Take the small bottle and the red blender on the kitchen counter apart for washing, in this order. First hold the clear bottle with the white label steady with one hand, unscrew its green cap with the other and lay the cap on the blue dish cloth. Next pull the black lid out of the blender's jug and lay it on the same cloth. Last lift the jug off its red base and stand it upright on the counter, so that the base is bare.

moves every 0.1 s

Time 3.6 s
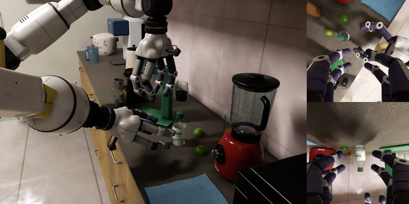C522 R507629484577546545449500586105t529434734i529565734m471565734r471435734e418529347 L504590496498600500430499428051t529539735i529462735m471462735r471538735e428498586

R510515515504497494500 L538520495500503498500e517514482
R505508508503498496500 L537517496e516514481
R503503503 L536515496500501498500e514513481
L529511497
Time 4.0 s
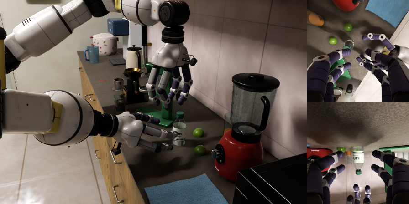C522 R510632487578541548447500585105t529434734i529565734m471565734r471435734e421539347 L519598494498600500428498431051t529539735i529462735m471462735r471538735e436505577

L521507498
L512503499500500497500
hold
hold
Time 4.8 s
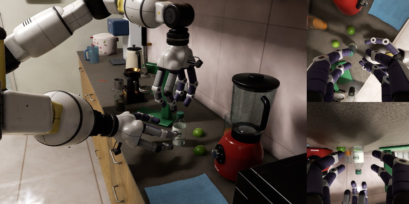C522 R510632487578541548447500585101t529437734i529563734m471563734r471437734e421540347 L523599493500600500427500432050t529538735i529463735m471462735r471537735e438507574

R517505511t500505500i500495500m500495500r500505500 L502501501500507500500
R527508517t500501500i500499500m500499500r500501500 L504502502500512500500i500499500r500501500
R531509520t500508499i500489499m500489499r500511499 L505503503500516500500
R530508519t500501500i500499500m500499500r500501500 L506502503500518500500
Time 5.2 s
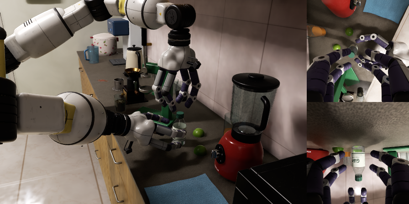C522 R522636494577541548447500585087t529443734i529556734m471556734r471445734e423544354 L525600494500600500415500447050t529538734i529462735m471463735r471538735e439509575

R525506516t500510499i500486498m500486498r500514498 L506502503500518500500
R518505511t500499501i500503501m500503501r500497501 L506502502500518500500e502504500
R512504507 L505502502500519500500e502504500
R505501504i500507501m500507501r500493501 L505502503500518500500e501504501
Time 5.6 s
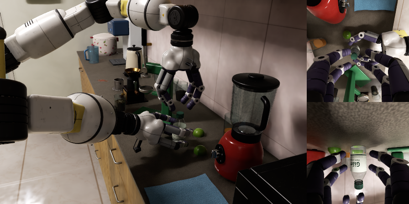C522 R529637499578541548447500585087t529443735i529556735m471556735r471444735e424548361 L527601495499600500404499472050t529538734i529462735m471463735r471538735e440512575

R501500501t500498500 L504503503500515500500
L504502502500512499500
L503501501500508499500
L501500501500504500500
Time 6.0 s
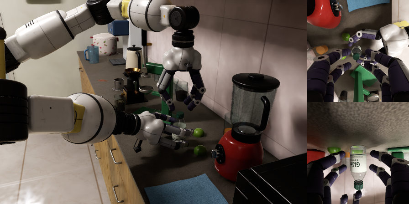C522 R529637499578541548447500585090t529442735i529558735m471558735r471442735e424548361 L528601496500600500401500488050t529538734i529462735m471463735r471538735e441514575

hold
hold
hold
Rt500507500i500493500m500493500r500507500
Rt500512500i500488500m500488500r500512500
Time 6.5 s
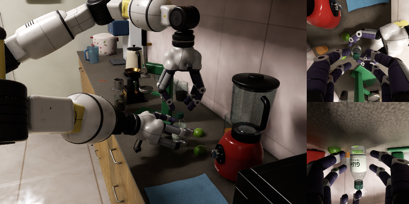C522 R529637499578541548447500585088t529444735i529557735m471557735r471443735e424549361 L528601496500600500401500489050t529538734i529462735m471463735r471538735e441514575

Rt500512500i500488500m500488500r500512500
Rt500512500i500488500m500488500r500512500
Rt500513500i500488500m500488500r500512500
Rt500512500i500488500m500488500r500512500
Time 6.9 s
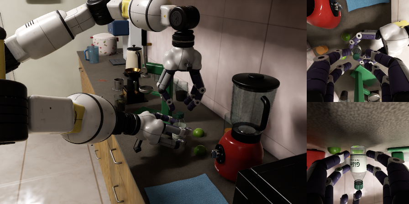C522 R529637499578541548447500585055t529461735i529541735m471541735r471459735e424549361 L528601496500600500401500489050t529538734i529462735m471463735r471538735e441514575

Rt500500499i500499500m500499500r500501500
Rt500507497i500489496m500490496r500508497
Rt500515494i500477492m500479492r500519493
Rt500520493i500471490m500473490r500527490
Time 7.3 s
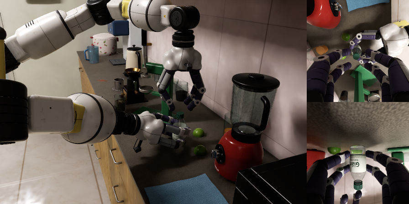C522 R529637499578541548447500585050t529462734i529538734m471537734r471464734e424548361 L528601496500600500401500489050t529538734i529462735m471463735r471538735e441514575

Ri500473491m500475492
Rr500525492
Rr500524492
hold
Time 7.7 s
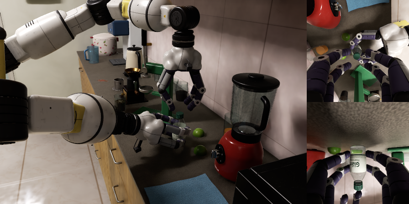C522 R529637499578541548447500585049t530463734i529538734m471536733r471464733e424548361 L528601496500600500401500489050t529538734i529462735m471463735r471538735e441514575

hold
R499500494
R499500487e499497489
R499500480e499498483
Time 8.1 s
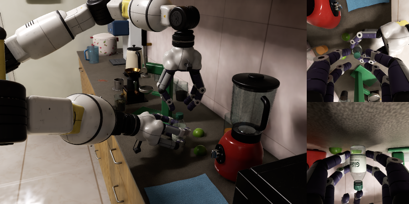C522 R529637496578541548447500585049t530463734i529538734m471536733r471464733e424548359 L528601496500600500401500489050t529538734i529462735m471463735r471538735e441514575

R499500479e498497480
R499500481
R499500486
R499500491
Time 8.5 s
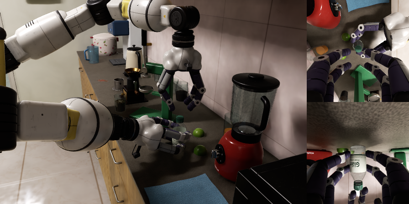C522 R528637489578541548447500585049t530463734i529538734m471536733r471464733e423547352 L528601496500600500401500489050t529538734i529462735m471463735r471538735e441514575

hold
hold
hold
Le498493497
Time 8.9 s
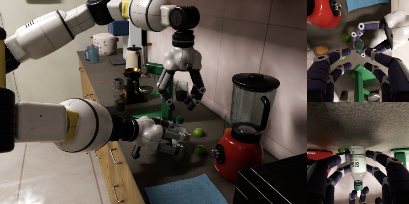C522 R528637488578541548447500585049t530463734i529538734m471536733r471464733e423547351 L528601496500600500401500489050t529538734i529462735m471463735r471538735e441514575

L500500499e495485493
Le492478489
Le491476487
Le490475486
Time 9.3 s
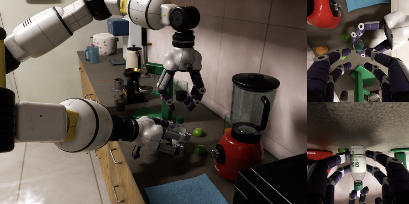C522 R528637488578541548447500585049t530463734i529538734m471536733r471464733e423547351 L528602496499600500401499489050t529538734i529462735m471463735r471538735e438507571

Le490476485
Le490477484
Le490478483
Le491481484
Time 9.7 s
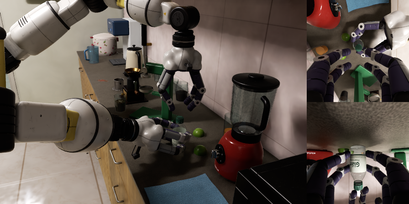C522 R528637488578541548447500585049t530463734i529538734m471536733r471464733e423547351 L528601496499600500401499489050t529538734i529462735m471463735r471538735e435497564

hold
hold
L500500501
hold
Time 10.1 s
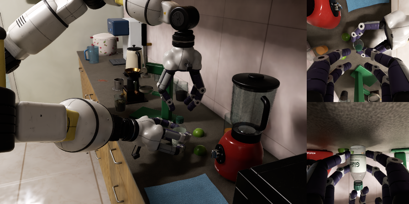C522 R528637488578541548447500585049t530463734i529538734m471536733r471464733e423547351 L528601496500600500401500489050t529538734i529462735m471463735r471538735e433495562

hold
L500508499500504500500i500501500m500501500r500499500e503507505
Ri500472490 L501516499500509500500t500496499i500507498m500507498r500493498e509517511
L501522499500512500500t500499500i500501500m500501500r500499500e512524515
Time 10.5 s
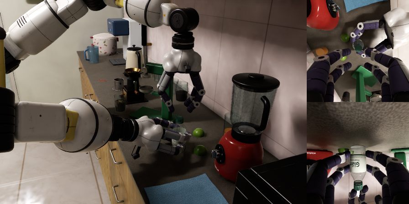C522 R528637488578541548447500585049t530463734i529538734m471536733r471464733e423547351 L528604496500600500400500495048t529537734i529464734m471464734r471536734e435498564

L502522499500512500500t500494499i500509498m500509498r500491498e512526515
L501521499500512500500t500500501i500498501m500498501r500502501e511526514
L501518499500510500500e509524513
L500510499499505500500i500496501m500495501r500504501e505514509
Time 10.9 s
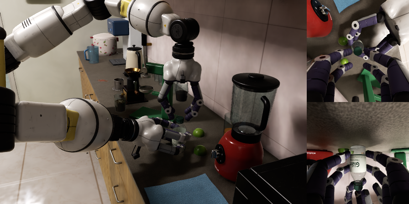C522 R528637488578541548447500585049t530463734i529538734m471536733r471464733e423547351 L529613495500600501401500512043t529535735i529466734m471467734r471534734e440508569

Lt500501500e502506505
L500499500
L500500500500500500500
L500501500t500495500i500505500m500505500r500495500
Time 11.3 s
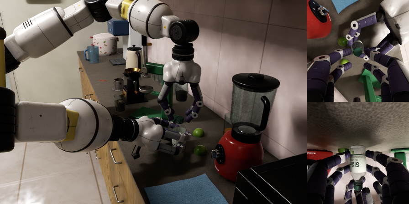C522 R528637488578541548447500585049t530463734i529538734m471536733r471464733e423547351 L529614495500600500401500513045t529536735i529465735m471464735r471535735e440510570

hold
Lt500495500i500505500m500505500r500495500
Lt500495500i500505500m500505500r500495500
Lt500495500i500505500m500505500r500495500
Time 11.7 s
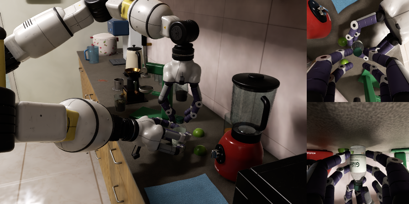C522 R528637488578541548447500585049t530463734i529538734m471536733r471464733e423547351 L529614495500600500401500513033t529529735i529470735m471470735r471530735e440510570

Lt500495500i500505500m500505500r500495500
Lt500495500i500500499m500505500r500495500
Lt500500499i500499500m500505500r500495500
Lt500501499m500505500r500495500
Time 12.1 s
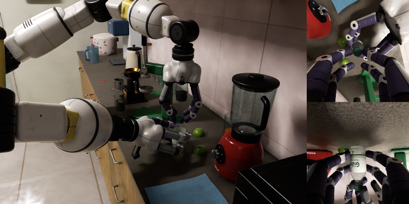C522 R528637488578541548447500585049t530463734i529538734m471536733r471464733e423547351 L529614495500600500401500513029t529525735i529471735m471476735r471524735e440510570

Lm500505500r500495500
Lm500505500r500495500
Lm500505500r500495500
Lt500501500m500505500r500495500
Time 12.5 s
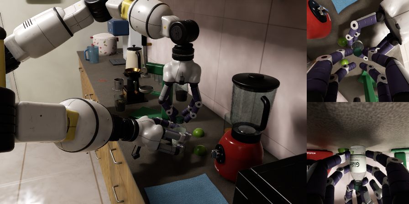C522 R528637488578541548447500585049t530463734i529538734m471536733r471464733e423547351 L529614495500600500401500513031t529527734i529471735m471482735r471518735e440510570

Lm500505500r500495500
Lm500505500r500495500
Lm500505500r500495500
Li500502499m500501499r500499499
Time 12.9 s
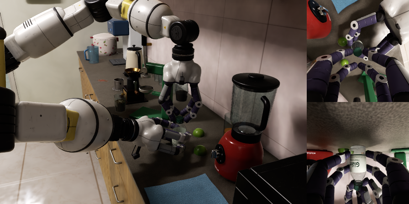C522 R528637488578541548447500585049t530463734i529538734m471536733r471464733e423547351 L529614495500600500401500513031t529528734i529471735m471488735r471512735e440510570

Lt500490497i500516495m500513494r500487494
Lt500480492i500530488m500526486r500474486
Lt500475489i500538483m500535481r500465481
Lt500476490i500536484
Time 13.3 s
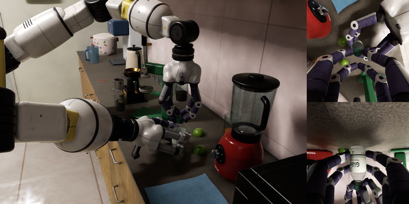C522 R528637488578541548447500585049t530463734i529538734m471536733r471464733e423547351 L529614495500600500401500513025t529525733i529474734m471490733r471509733e440510570

hold
hold
hold
hold
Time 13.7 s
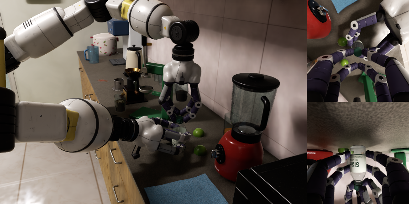C522 R528637488578541548447500585049t530463734i529538734m471536733r471465733e423547351 L529614495500600500401500513024t529524733i529474734m471490733r471509733e440510570

hold
L500498500
hold
hold
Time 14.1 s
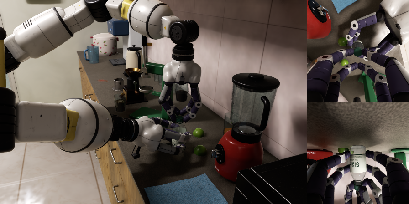C522 R528637488578541548447500585049t530463734i529538734m471536733r471465733e423547351 L529614495500600500401500513024t529524733i529474734m471490733r471509733e440510570

hold
L499499500500495500500e500504505
L497499500500490500500e502509509
L495499501500483500500e503513513
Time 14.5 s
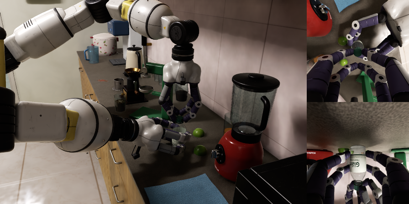C522 R528637488578541548447500585049t530463734i529538734m471536733r471464733e423547351 L528614495500600501400500506024t529524733i529474734m471490733r471509733e441511571

L494499501499478500500e501509512
Rt500519494r500523493 L493499499499471500500
L492499498499465500500
L490498495500458500500e494486497
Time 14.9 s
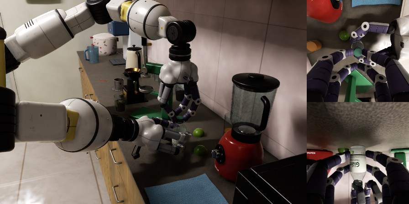C522 R528637488578541548447500585049t530463734i529538734m471536733r471465733e423547351 L526614495500600500406500466024t530524733i529474734m471490733r471509733e440512574

L490498494500455500500e493483494
L491498492500453500500e493482491
L492498491499452500500e494483489
L494498490499453500500e495484487
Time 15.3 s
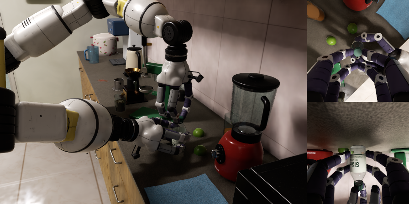C522 R528637488578541548447500585049t530463734i529538734m471536733r471465733e423547351 L522614492500600500449500414024t530524733i529474734m471490733r471509733e438505570

L495498489500453500500e495485484
L498498488500453500500e496485481
L500499488500453500500e496486479
L502498489500453500500e496486478
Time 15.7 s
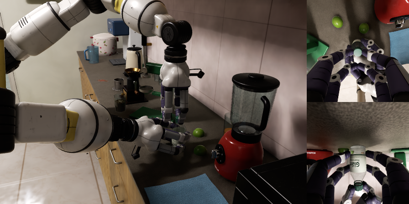C522 R528637488578540548447501585049t530463734i529538734m471536733r471465733e423548351 L521613487500600500516500401024t530524733i529475734m471490733r471509733e436499563

R501500500 L504499489500452500500e496488476
L506498490500453499500e497489476
L508499491501453499500e497491475
L509499492501453500500e497492473
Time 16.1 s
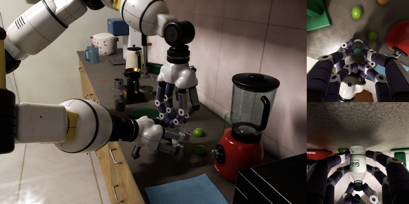C522 R528637488578540548447500585049t530463734i529538734m471536733r471465733e423548351 L524613483500600500577500436024t530524733i529475734m471490733r471509733e435495552

L509499494500454500500e499495477
L511498496500454500500e501500485
L511499499501453500500e504505491
L512499500501452500500e505507494
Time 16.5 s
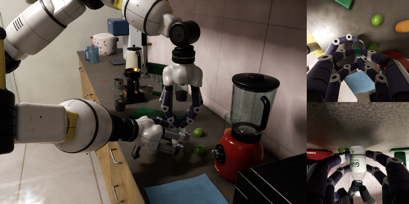C522 R528637488578540548447500585049t530463734i529538734m471536733r471465733e423548351 L528613481500600499600501501024t530524733i529475734m471490733r471509733e435495545

L511499502501453500500e504507496
L510499504501453500500e504507498
L509499506500454500500e504506500
L508499508500453500500e503505502
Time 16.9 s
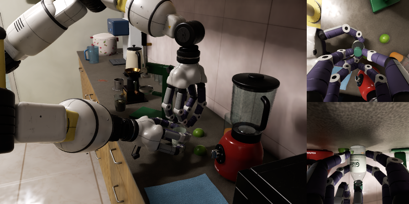C522 R528637488578540548447500585049t530463734i529538734m471536733r471464733e423547351 L533613483500600500576500565024t530524733i529475734m471490733r471509733e437497544

L507499509500453500500e503505504
L505498510500452500500e502504506
L503498511500452501500e501503508
L501498512499452501500e500501510
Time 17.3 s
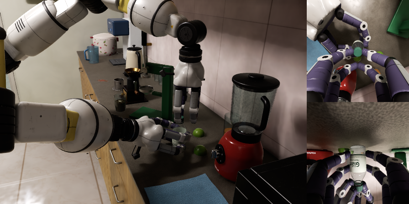C522 R528637488578541548447500585049t530463734i529538734m471536733r471464733e423547351 L535613487500600501516499599024t530524733i529475734m471490733r471509733e438499546

L499497512499453500500e499499513
L497498511500458500500e501504517
L497498509500464501500e503508520
L497499507500473501500e504509518
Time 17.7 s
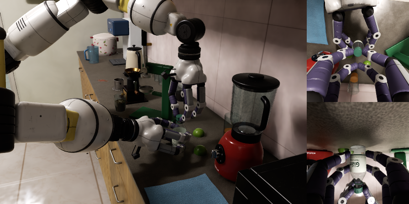C522 R528637488578541548447500585049t530463734i529538734m471536733r471464733e423547351 L534612491500600500455500589024t530524733i529475734m471490733r471509733e438499553

L498499504500481500500e503508515
L498499502500490500500
hold
L500500500500501501500
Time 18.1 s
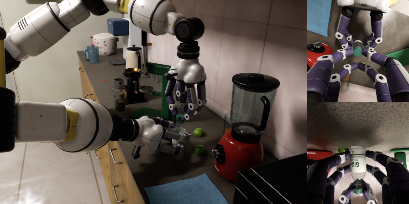C522 R528637488578541548447500585049t530463734i529538734m471536733r471464733e423547351 L534611493500600500439500579024t530524733i529475734m471490733r471509733e438501557

hold
hold
hold
hold
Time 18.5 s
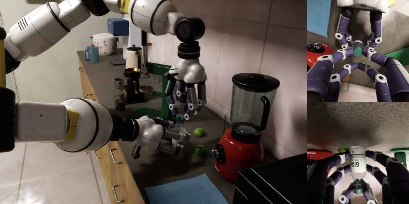C522 R528637488578541548447500585049t530463734i529538734m471536733r471464733e423547351 L534611493500600500440500580024t530524733i529475734m471490733r471509733e438502557

L500501500
L500501499
hold
hold
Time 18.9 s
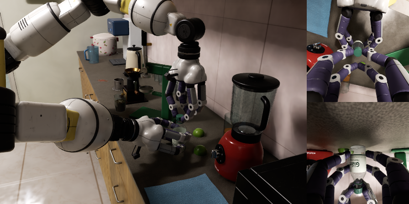C522 R528637488578541548447500585049t530463734i529538734m471536733r471464733e423547351 L534612492499600500440499580024t530524733i529475734m471490733r471509733e439502556

hold
Rt500510497i500485496m500488497r500512497 L501494499500507500500e501505507
Rt500501500i500499500m500499500r500501500 L502487497500514500500e503510511
Rt500498500i500502500m500502500r500498500 L502484497500516500500e505513511
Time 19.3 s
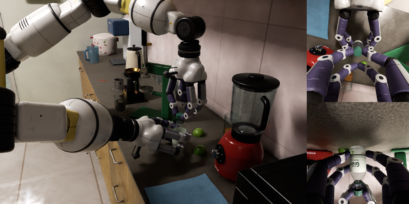C522 R528637488578541548447500585050t530463734i529539734m471537734r471464734e423547351 L534609492500600500448500586024t530524733i529475734m471490733r471509733e439504559

Rt500496500i500504500m500504500r500496500 L502486497500515500500e505513509
Rt500489500i500510500m500510500r500489500 L501491498e504509506
Rt500482500i500517500m500518500r500481500 L501497499500503500500e502504502
Rt500487500i500513500m500514500r500485500 Le500501500
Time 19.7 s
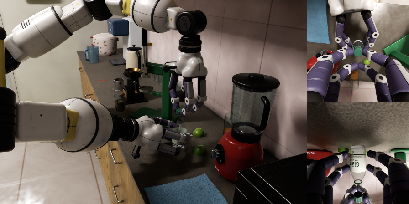C522 R528637488578541548447500585072t530451734i529549734m471548734r471453734e423547351 L535605491500600500461500592024t530524733i529475734m471490733r471509733e441507561

Rr500492500
Rt500499501m500502501r500498501
hold
hold
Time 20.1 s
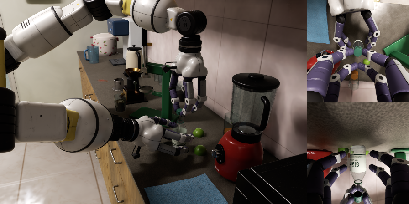C522 R528637488578541548447500585086t530444735i529556734m471556734r471444734e423547351 L535605491500600500460500592024t530524733i529475734m471490733r471509733e441507561

R495498497t500488500i500512500m500512500r500488500 Lt500481492i501531486m500529485r500472485
R489496493t500476500i500524501m500524500r500476500 Lt500483494i501527489m500525488r500475488
R483493488t500468500i500534501m500534500r500466500 Lt500485494i501525490m500523489r500477489
R478490484t500469500i500536500m500536500r500464500e495487480 Lt500486495i501523491m500521490r500479490
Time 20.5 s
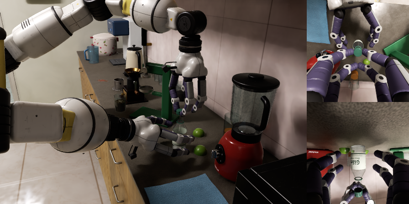C522 R524636485578541548448500585132t530421735i529578736m471578735r471422735e422546347 L535605491500600500460500592025t530525734i529475734m471490733r471509733e441507561

R474484476t500480500e492481473 Lt500487495i501521492m500520491r500480491
R477477468t500486499e488476464 Li501520492m500519491r500481491
R487473461500498500500t500491499e484474459 Li501519493m500518492r500482492
R499470459 Lt500488496i501519493
